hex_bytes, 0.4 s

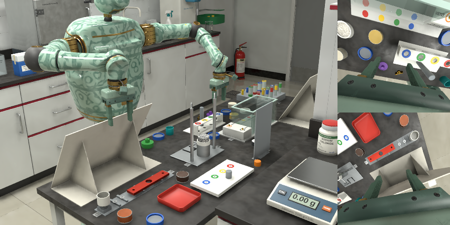R -188 517 1324, 0 100 0, -83 0 -56, 67. L 248 677 1984, 0 100 -1, -66 -1 -75, 71. Base. Camera 794, -1 35 94, 100 3 0

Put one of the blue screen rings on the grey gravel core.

80080080080080080064B6C54149B38008008005AA800800800
